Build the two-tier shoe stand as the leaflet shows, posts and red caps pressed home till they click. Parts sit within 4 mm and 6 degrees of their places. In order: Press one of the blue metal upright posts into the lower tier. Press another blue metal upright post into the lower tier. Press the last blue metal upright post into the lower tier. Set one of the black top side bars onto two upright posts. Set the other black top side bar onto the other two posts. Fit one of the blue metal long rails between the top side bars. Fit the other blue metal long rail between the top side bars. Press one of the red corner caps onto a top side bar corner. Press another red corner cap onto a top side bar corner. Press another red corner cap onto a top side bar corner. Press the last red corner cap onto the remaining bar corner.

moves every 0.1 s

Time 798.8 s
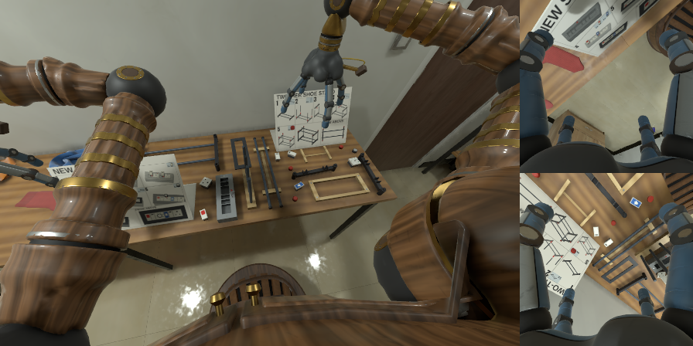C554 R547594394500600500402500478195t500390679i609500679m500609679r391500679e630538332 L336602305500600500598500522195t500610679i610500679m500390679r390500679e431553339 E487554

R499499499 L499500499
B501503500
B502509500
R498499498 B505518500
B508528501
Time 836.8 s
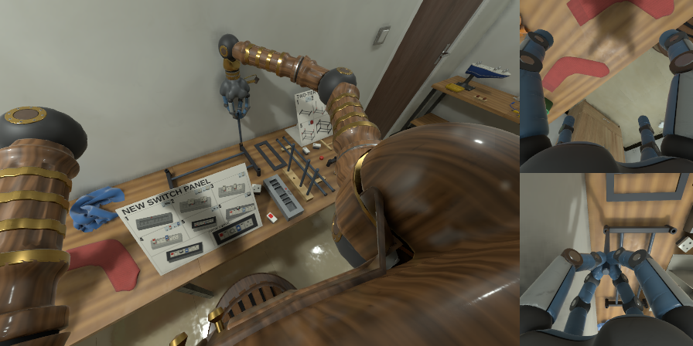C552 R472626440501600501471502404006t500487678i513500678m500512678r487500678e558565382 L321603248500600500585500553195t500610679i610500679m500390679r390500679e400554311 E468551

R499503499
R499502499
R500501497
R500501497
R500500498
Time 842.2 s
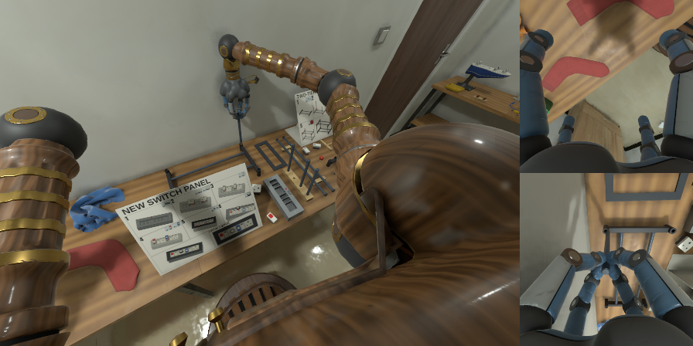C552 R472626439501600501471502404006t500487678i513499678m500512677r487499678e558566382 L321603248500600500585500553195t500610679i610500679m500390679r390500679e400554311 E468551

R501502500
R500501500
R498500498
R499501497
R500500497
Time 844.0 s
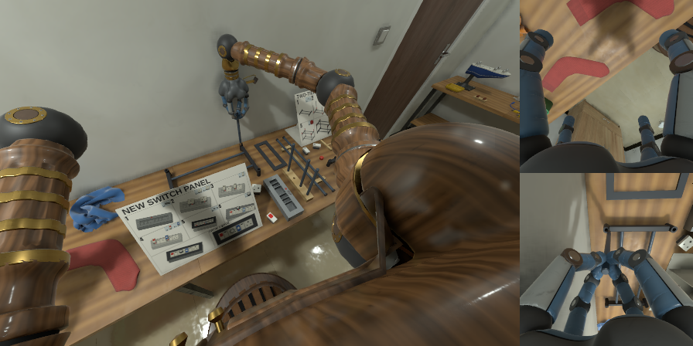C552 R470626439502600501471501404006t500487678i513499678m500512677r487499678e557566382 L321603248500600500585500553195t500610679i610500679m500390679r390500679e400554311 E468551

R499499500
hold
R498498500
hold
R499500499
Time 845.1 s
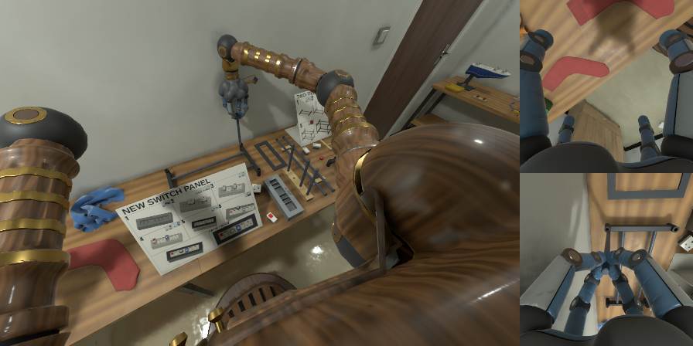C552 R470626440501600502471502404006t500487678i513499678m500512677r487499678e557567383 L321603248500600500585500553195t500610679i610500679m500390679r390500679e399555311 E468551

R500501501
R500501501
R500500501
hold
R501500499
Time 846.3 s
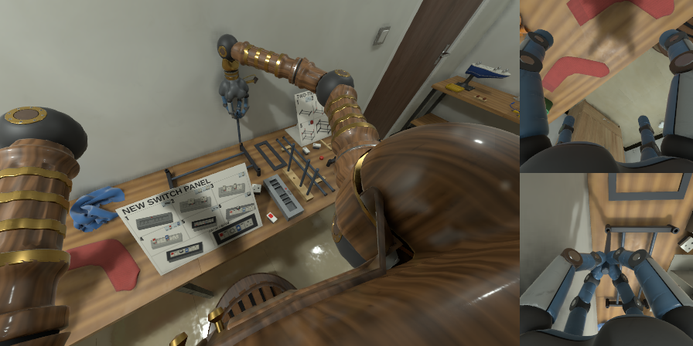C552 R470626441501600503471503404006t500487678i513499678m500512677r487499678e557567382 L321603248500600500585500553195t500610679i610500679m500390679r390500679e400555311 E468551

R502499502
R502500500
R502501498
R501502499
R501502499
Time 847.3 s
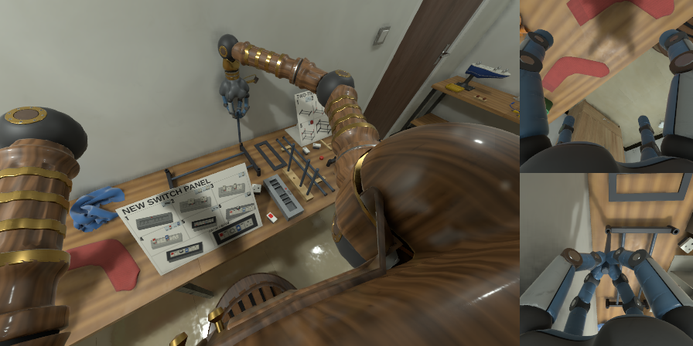C552 R471626441501600503471503404006t500487678i513499678m500512677r487499678e558567382 L321603248500600500585500553195t500610679i610500679m500390679r390500679e400555311 E468551

R502499500
R502500499
R501501499
R501502499
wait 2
R502501500
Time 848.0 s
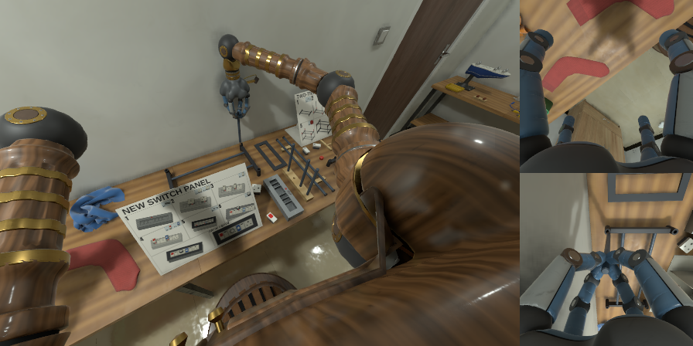C552 R471626441501600502471502404006t500487678i513499678m500512677r487499678e558567382 L321603248500600500585500553195t500610679i610500679m500390679r390500679e400555311 E468551

hold
R501500501
R501499499
R502500499
R501500500
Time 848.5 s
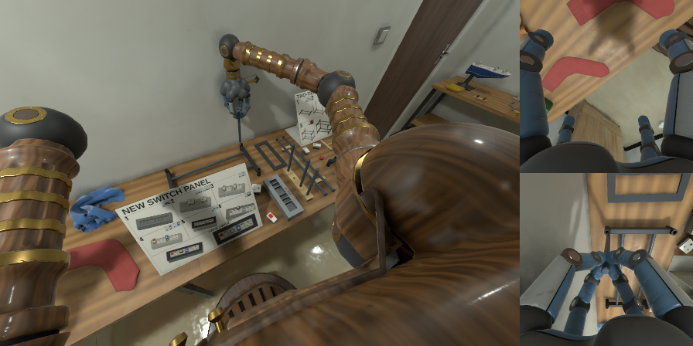C552 R472626441501600502471502404006t500486678i513499678m500512677r487499678e558567382 L321603248500600500585500553195t500610679i610500679m500390679r390500679e400554311 E468551

R500501499
R500502499
hold
R500503499
R500502498
R501501498
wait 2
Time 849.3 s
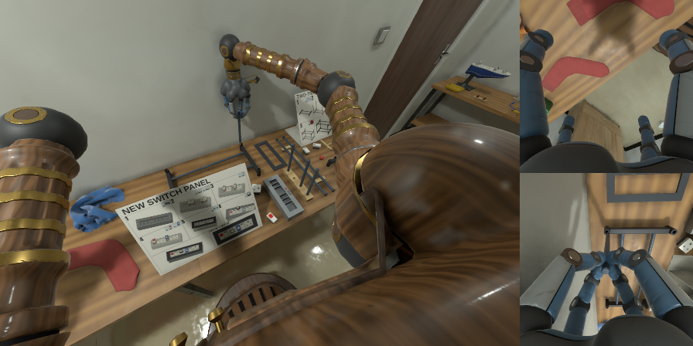C552 R472626441501600501471502404006t500486678i513499678m500512677r487499678e558567382 L321603248500600500585500553195t500610679i610500679m500390679r390500679e400555311 E468551

R500502499
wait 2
R500497499
R500494499
R500491499
R500490498
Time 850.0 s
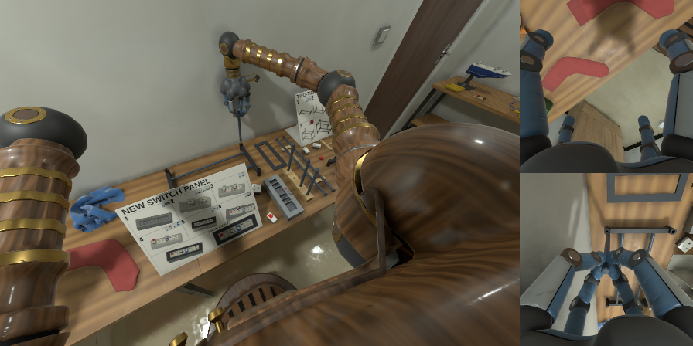C552 R472624440501600502471502404006t500487678i513499678m500512677r487499678e558567382 L321603248500600500585500553195t500610679i610500679m500390679r390500679e400554311 E468551

R500492498
Ri466499474m500468476r534499474
R500499499
hold
hold
R498500497501500500500
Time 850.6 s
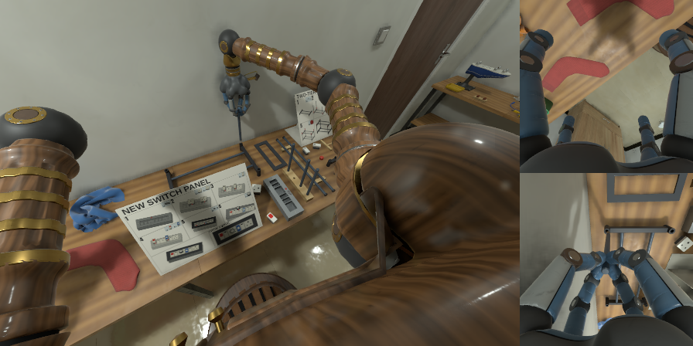C552 R472623440501600501471502404006t500486678i513499678m500512677r487499678e558566382 L321603248500600500585500553195t500610679i610500679m500390679r390500679e400554311 E468551

R497502496503500500500
R498503496
R499504498
R499504499
R500504499
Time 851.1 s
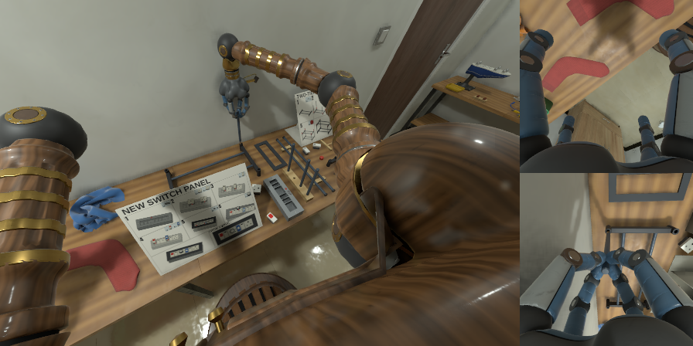C552 R471625440501600504471504404006t500486678i513499678m500512677r487499678e559567382 L321603248500600500585500553195t500610679i610500679m500390679r390500679e400554311 E468551

R500504498
R500504498
R500505498
R500508499
R500510499
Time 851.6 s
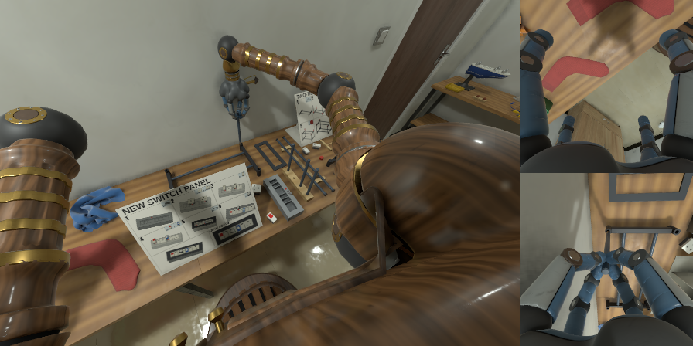C552 R471626440501600504471505404006t500487678i513499678m500512677r487499678e559568382 L321603248500600500585500553195t500610679i610500679m500390679r390500679e399555311 E468551

R500500499t500524484i467501475r534501475
hold
hold
R501500498
hold
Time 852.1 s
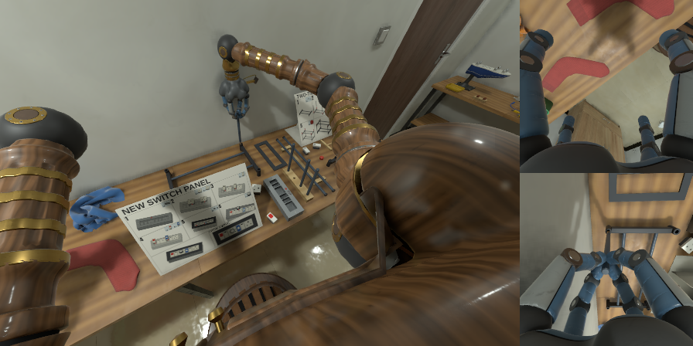C552 R471626440501600504471504404006t500487678i513499678m500512677r487500678e559568382 L321603248500600500585500553195t500610679i610500679m500390679r390500679e400554311 E468551

hold
hold
R500502499
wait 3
R501500499
hold
hold
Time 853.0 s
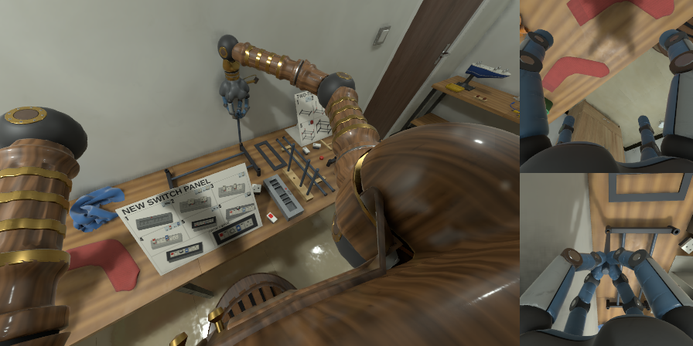C552 R471626440501600504471504404006t500487678i513499678m500512677r487500678e559568382 L321603248500600500585500553195t500610679i610500679m500390679r390500679e400554311 E468551

R499499497
hold
hold
R500498500
R500499501
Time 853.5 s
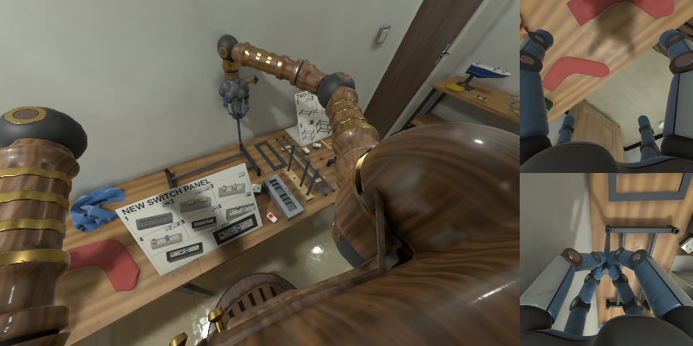C552 R471626440501600504471504404006t500487678i513499678m500512677r487500678e559568382 L321603248500600500585500553195t500610679i610500679m500390679r390500679e400554311 E468551

R500500500
R500501499
R500502499
R500503498
hold
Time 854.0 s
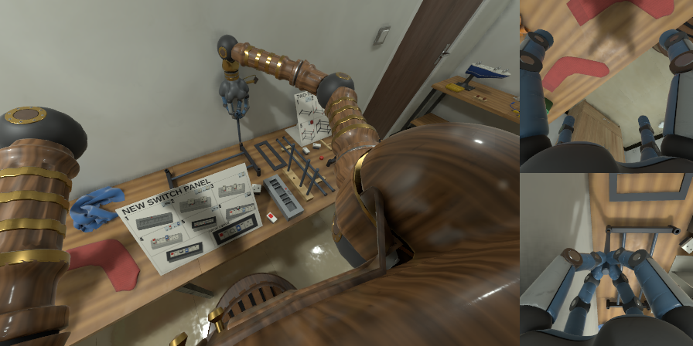C552 R471626440501600504471504404006t500487678i513499678m500512677r487500678e558568382 L321603248500600500585500553195t500610679i610500679m500390679r390500679e400554311 E468551

R501501500
R503500500
R502501500
R501500498
R501499497
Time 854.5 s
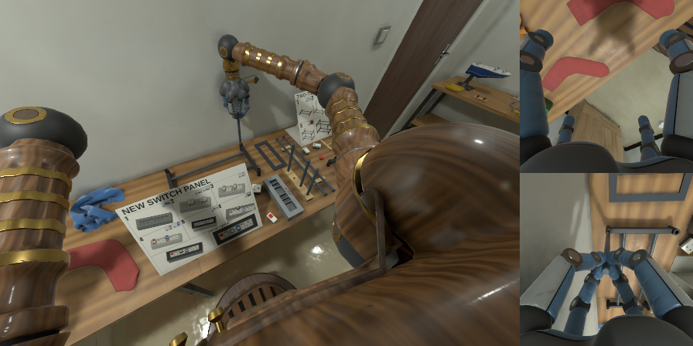C552 R471626440501600504471504404006t500487678i513499678m500512677r487500678e559568382 L321603248500600500585500553195t500610679i610500679m500390679r390500679e400554311 E468551

R502500497
R501499497
R499499497
R499500498
R500501499
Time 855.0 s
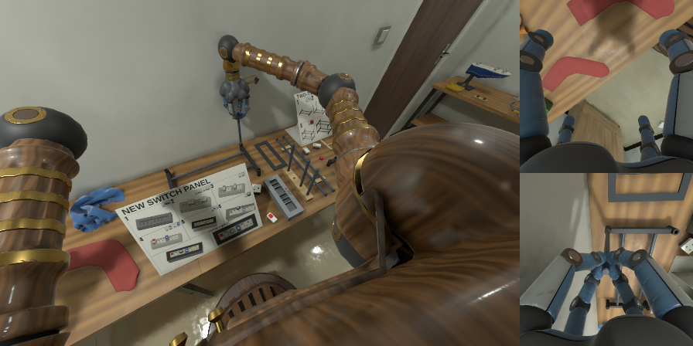C552 R471626439501600504471504404006t500487678i513499678m500512677r487500678e559569382 L321603248500600500585500553195t500610679i610500679m500390679r390500679e400554311 E468551

R500502498
R500502498
R500502499
R500502499
R500503498
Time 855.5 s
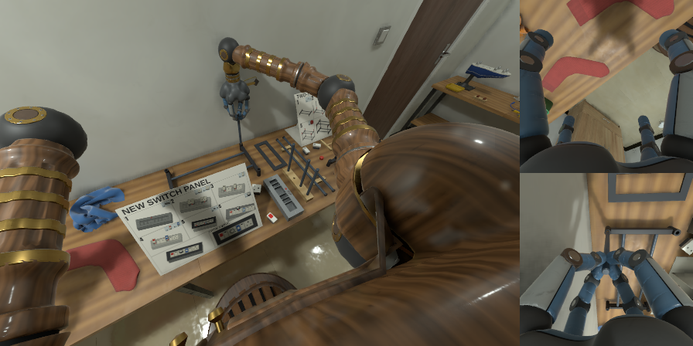C552 R471628439501600504471504404006t500487678i513499678m500512677r487500678e559570382 L321603248500600500585500553195t500610679i610500679m500390679r390500679e400554311 E468551

R500504498
R500505499
R500506499
R500506499
R500505499
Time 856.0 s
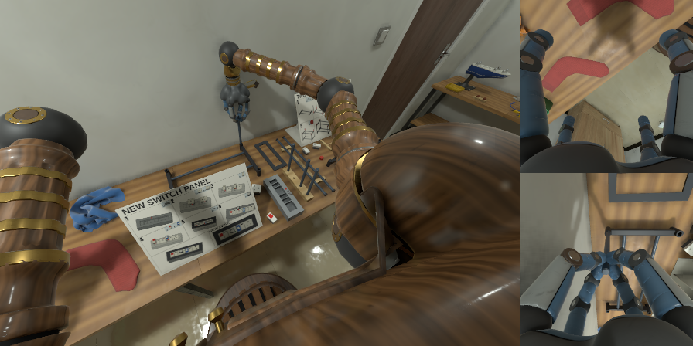C552 R471631440501600504471504404006t500487678i513499678m500512677r487500678e559572382 L321603248500600500585500553195t500610679i610500679m500390679r390500679e400554311 E468551

R500507499
R500508499
R501509499t500523485i467500475r534499474
R501509499
R501509499500500499500t500523484i467501475r534500475
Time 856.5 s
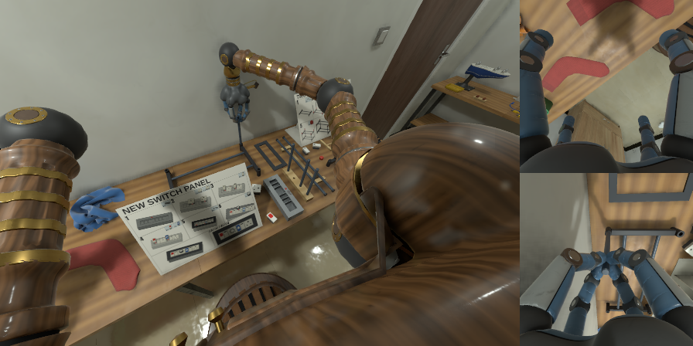C552 R471631440501600505471505404006t500487678i513499678m500512677r487499678e559572382 L321603248500600500585500553195t500610679i610500679m500390679r390500679e399555312 E468551

R501510499
hold
R501510499
R500500500500500500500
hold
hold
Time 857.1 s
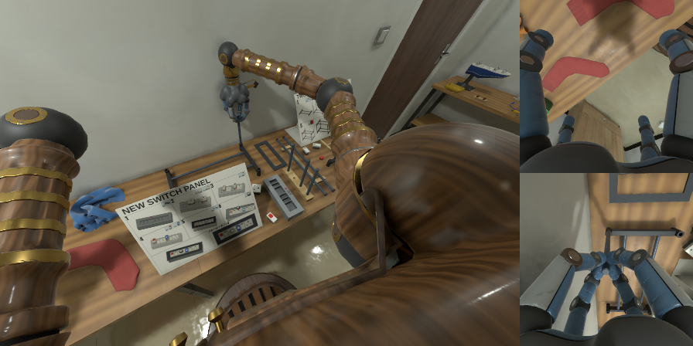C552 R471631440502600505471505404006t500487678i513500678m500512677r487500678e558572382 L321603248500600500585500553195t500610679i610500679m500390679r390500679e400555311 E468551

hold
hold
R501499499
R501498499
R501497499
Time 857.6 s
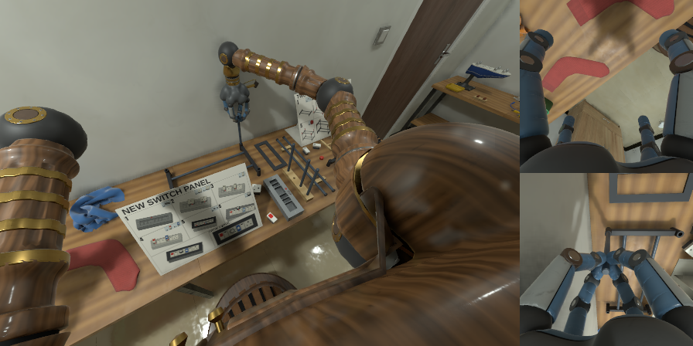C552 R471631440502600505471505404006t500487678i513500678m500512677r487500678e559572382 L321603248500600500585500553195t500610679i610500679m500390679r390500679e400554311 E468551

R501496499
hold
R500497498
hold
hold
R499500499
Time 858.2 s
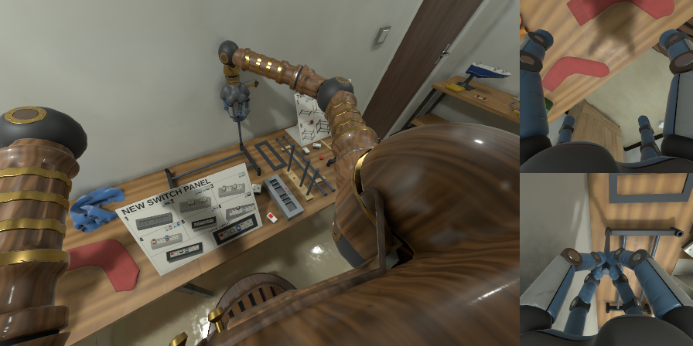C552 R471630440502600505471505404006t500487678i513500678m500512677r487500678e559571382 L321603248500600500585500553195t500610679i610500679m500390679r390500679e400554311 E468551

R498502499t500518489i474500482m500475483r526500482
Rt500506497i491500495m500491495r510500495
Rt500499500i501500500m500501500r499500500
Rm500501500r499500500
Rt500499499i501500499m500501499r498500499
Rt500498499i501500499m500502499r498500499
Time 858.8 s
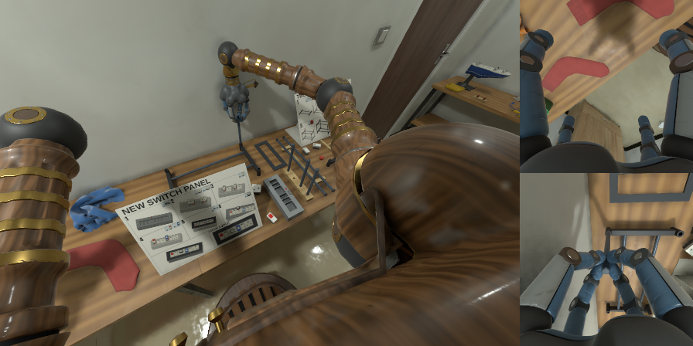C552 R471631440502600505471505404011t500484678i515499679m500515678r485500679e558572382 L321603248500600500585500553195t500610679i610500679m500390679r390500679e400554311 E468551

Rt500494500i506500500m500506500r494500500
Rt500489500i511501500m500511501r490500500
Rt500492501r491500501
Ri506500501m500506501
R501497498i502500501
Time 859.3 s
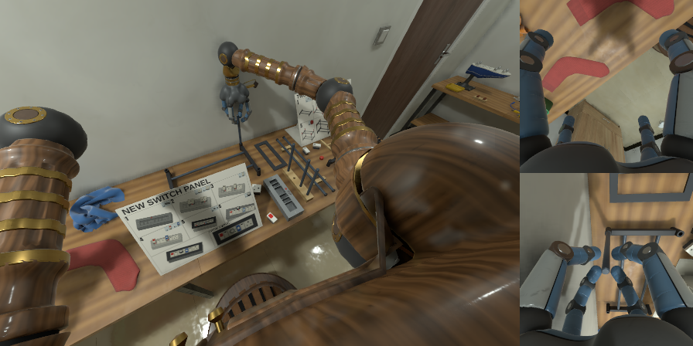C552 R471631440502600505471505404031t500474679i525500678m500525678r475500679e558572382 L321603248500600500585500553195t500610679i610500679m500390679r390500679e400554311 E468551

R500488498
R501477498
R507468494499500500500e502484500
R516465487e512484498
R527470480e524488496
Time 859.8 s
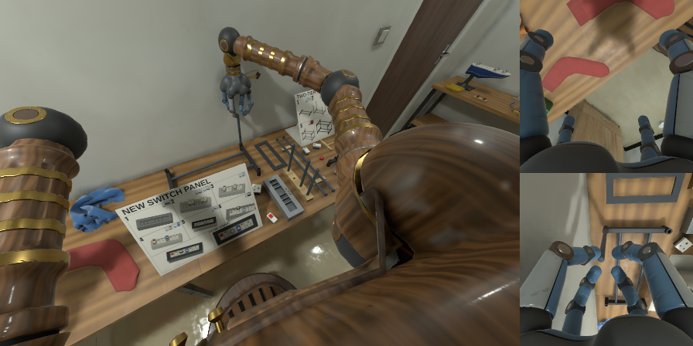C552 R474618437502600504471505404032t500474679i526500679m500525678r474500679e562565381 L321603248500600500585500553195t500610679i610500679m500390679r390500679e400554311 E468551

R535479474e536485492
R540486472499500501500e544483488
R542491471e544491486
R542494470498500500500e541496485
R541495470e541484481
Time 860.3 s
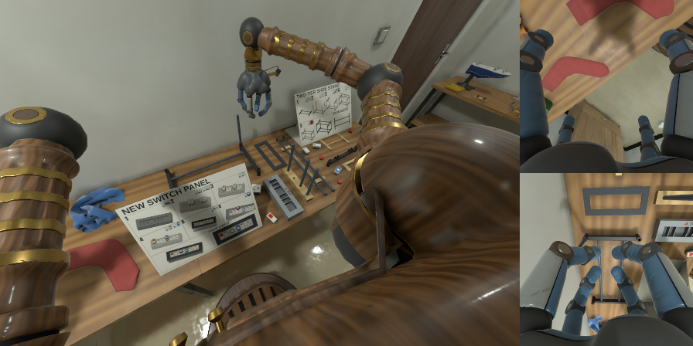C552 R495611423501600505471505404032t500474679i526500679m500525678r474500679e587560374 L321603248500600500585500553195t500610679i610500679m500390679r390500679e399555311 E468551

R541496470498501500500e540484479
R542498469e539495478
R542499470498500500500e538502477
R542501470e536506476
R541504470498500500500e536509474
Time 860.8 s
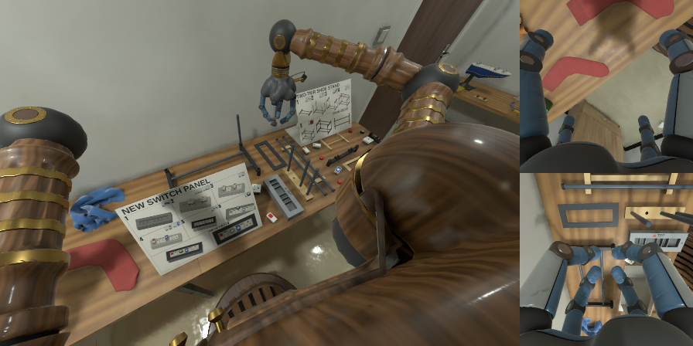C552 R518610407501600503471503405032t500474679i526500679m500525678r474500679e611556360 L321603248500600500585500553195t500610679i610500679m500390679r390500679e399554311 E468551

R540506471e535509472
R534510474498500500500e527510476
R527514479e521511480
R518516486
R510515492
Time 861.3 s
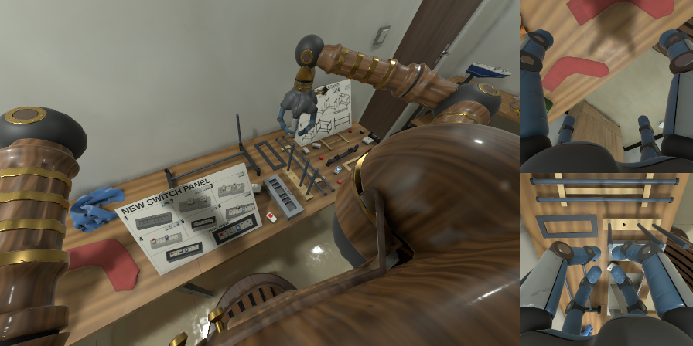C552 R535617395500600502470502404032t500474679i526500679m500525678r474500679e626561346 L320603248500600500585500553195t500610679i610500679m500390679r390500679e399554311 E468551

R504512496498500500500
R501508498
R500503498
hold
R500499498
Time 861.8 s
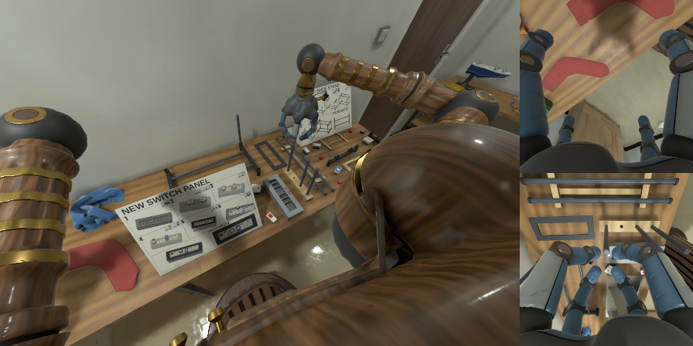C552 R536621394500600500470500404032t500474679i526500679m500525678r474500679e627564345 L320603248500600500585500553195t500610679i610500679m500390679r390500679e399554311 E468551

hold
R500501499
R500508499
R500518499
R500529499e499515501 Le500501500
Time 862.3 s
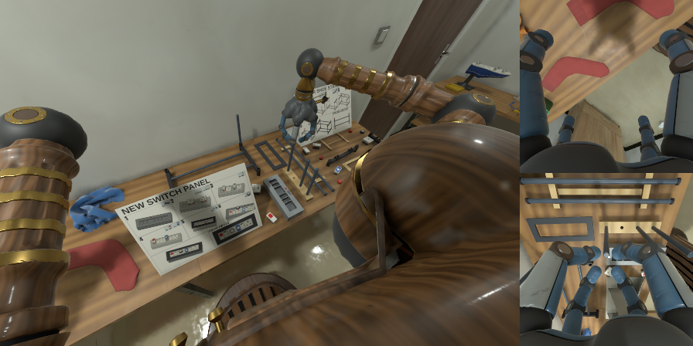C552 R536625395500600500470500404032t500474679i526500679m500525678r474500679e627567345 L320603248500600500585500553195t500610679i610500679m500390679r390500679e399554311 E468551

R499536498e500518500
R499540498
R500541499
R500537499
R500531498
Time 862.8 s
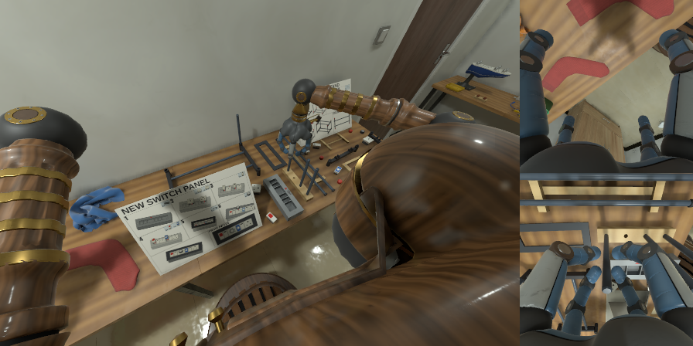C552 R536647395500600499471499404032t500474679i526500679m500525678r474500679e627579344 L320603248500600500585500553195t500610679i610500679m500390679r390500679e399554311 E468551

R500521498e498510500
R500512499
hold
R499501498
hold
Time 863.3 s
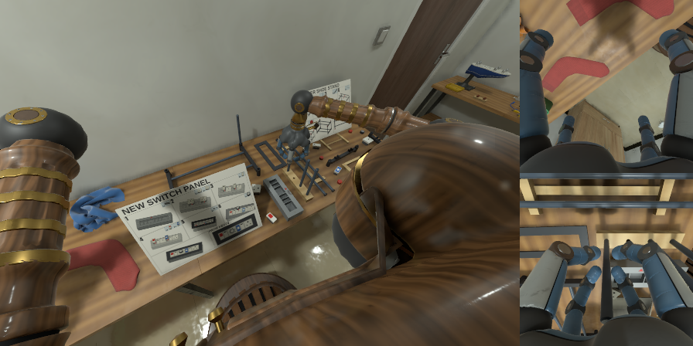C552 R536654395500600500470500404032t500474679i526500679m500525678r474500679e627583344 L320603248500600500585500553195t500610679i610500679m500390679r390500679e399555311 E468551

Rt500505500i495500500m500496500r505500500
hold
Rt500505500i495500500m500496500r505500500
Rt500505500i495500500m500495500r505500500
Rt500505500i495500500r505500500
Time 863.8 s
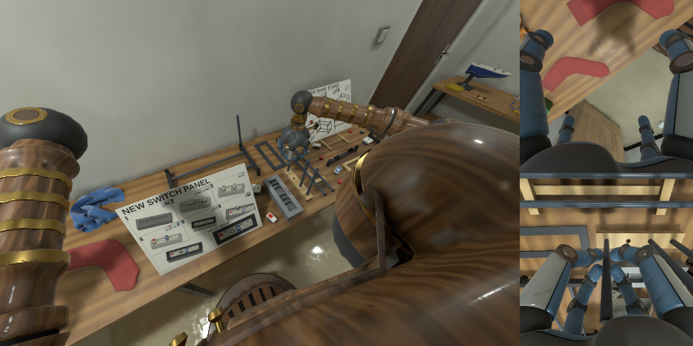C552 R536654395500600500470500404021t500480679i520500679m500521679r480500679e627583344 L320603248500600500585500553195t500610679i610500679m500390679r390500679e399555311 E468551

Rt500505500i494500500m500495500r506500500
Rt500505500i494500500m500495500r506500500
Rt500505500i494500500m500495500r506500500
Rt500506500m500495500
Rt500505497i492500495m500493496r508500495
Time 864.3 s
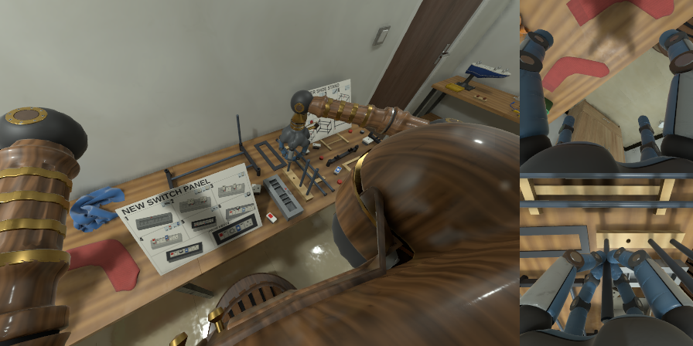C552 R536654395500600500470500404010t500487680i515500681m500516680r485500681e627582344 L320603248500600500585500553195t500610679i610500679m500390679r390500679e399555311 E468551

Rt500514490i478500485m500479486r522500485
Rt500522484i467500475m500468476r533500475
Rt500524483i465500473m500466474r535500473
Rt500523484
Ri466500474m500467475r534501474
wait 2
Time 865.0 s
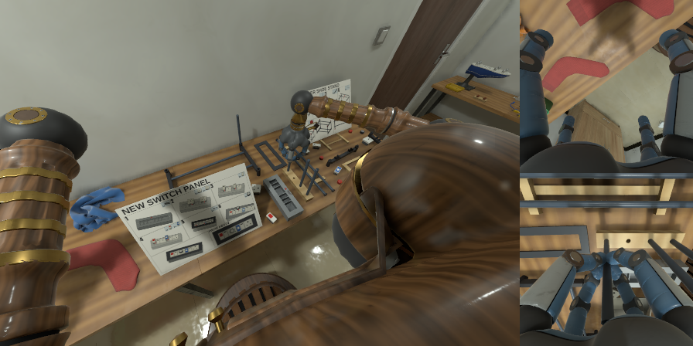C552 R536654395500600500470500404006t500488678i513500678m500514678r487499678e627583344 L320603248500600500585500553195t500610679i610500679m500390679r390500679e399555311 E468551

R500493499
R500486499
R498477498
R494471498
R482470498
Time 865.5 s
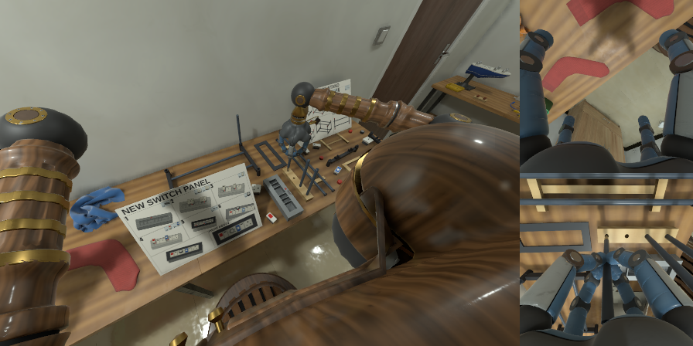C552 R535646394500600500470500404006t500488678i513500678m500514678r487499678e627578345 L320603248500600500585500553195t500610679i610500679m500390679r390500679e399555311 E468551

R468472498e477483526
R456478498e468485533
R450484498
R448488497
R448490497
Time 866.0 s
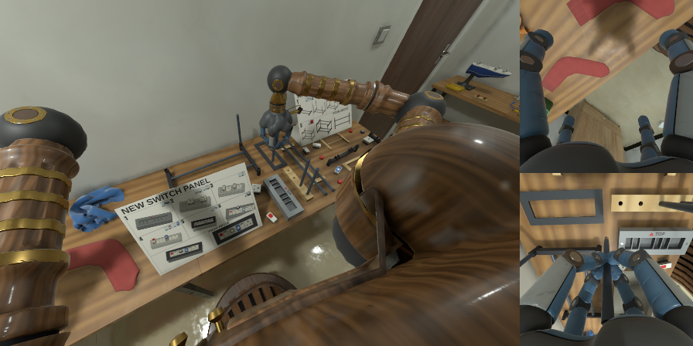C552 R512634394500600500470500404006t500488678i513500678m500514678r487499678e610571361 L320603248500600500585500553195t500610679i610500679m500390679r390500679e399554311 E468551

R448493497e454494530
R447494497
R447494497
R447494497
R448495496e451497519
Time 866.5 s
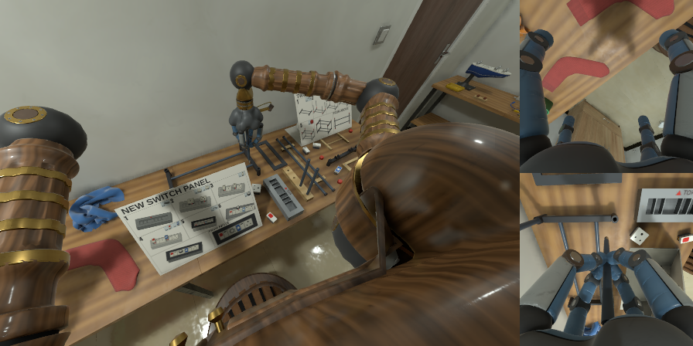C552 R483631393501600500470500404006t500488678i513500678m500514678r487499678e585569375 L321603248500600500585500553195t500610679i610500679m500390679r390500679e399554311 E468551

R448496496e450494517
R448496497e448495515
R447495497
R447494497
R448496497e448499506
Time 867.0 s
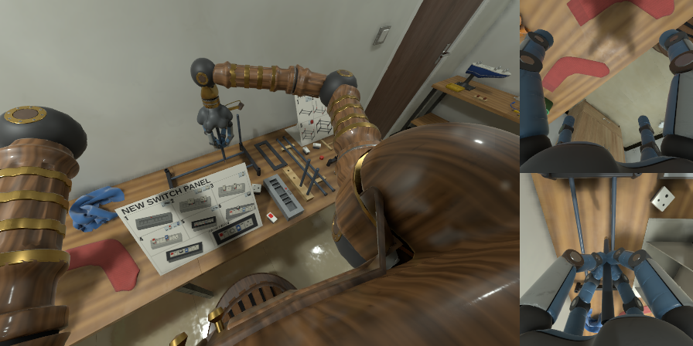C552 R453629392501600499470500404006t500488678i513500678m500514678r487499678e557567382 L321603248500600500585500553195t500610679i610500679m500390679r390500679e400554311 E468551

R448496497i466501475m500466475e448498503
R448496497501499501500e448498500
R448497497e447499498
R448497498e446498495 Le502500501
R448497498e446498492
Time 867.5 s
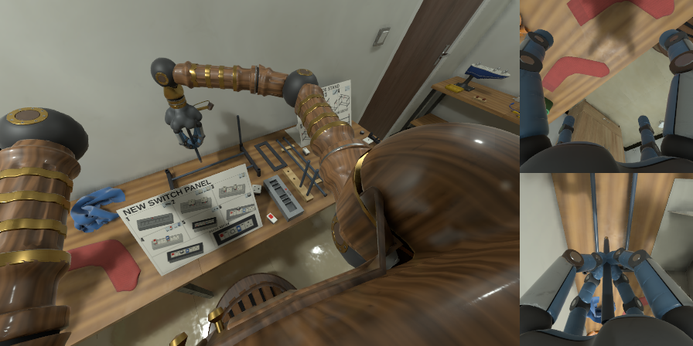C552 R424629391501600499471500404006t500488678i513500678m500514678r487499678e528566382 L321604248500600500585500553195t500610679i610500679m500390679r390500679e400555311 E468551

R449498497e446499489 Le500504500
R449498497e446498486
R449500498e445501482 Le500504500
R448501499e444500477
R451507498e444505475
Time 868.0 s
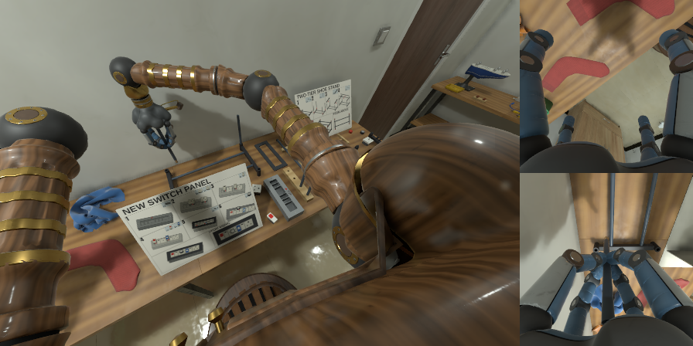C552 R395628390501600499471499404006t500488678i513500678m500514678r487499678e498563373 L321603248500600500585500553195t500610679i610500679m500390679r390500679e400554311 E468551

R458509499e453506475
R469515500e461508478
R482520501r534502475e474513484
R492518502e486510491
R499514502
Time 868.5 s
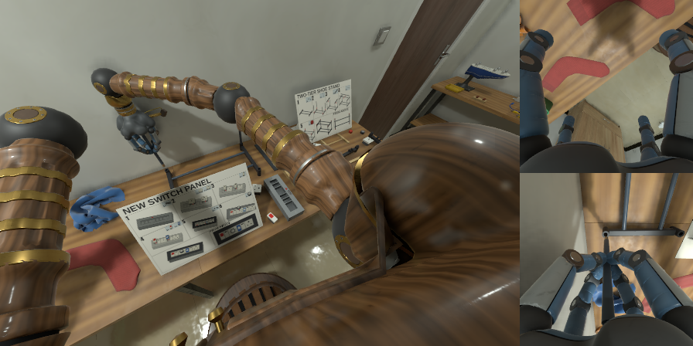C552 R380637391501600500471500404006t500488678i513500678m500514678r487500678e481567363 L321603248500600500585500553195t500610679i610500679m500390679r390500679e401554311 E468551

R501508500
hold
hold
R502499500
hold
